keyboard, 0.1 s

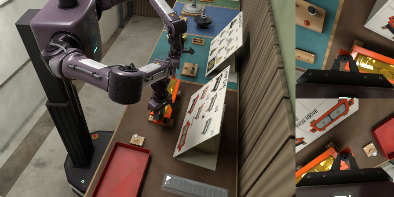R 55 840 699, 1 100 0, -72 0 -70, 24. L 144 841 1012, 0 100 0, -1 0 -100, 24. Base. Camera 950, 0 72 70, 100 0 0

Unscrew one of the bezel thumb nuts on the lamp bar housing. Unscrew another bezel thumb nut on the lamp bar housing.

R> q13 x6 L> q13 x6
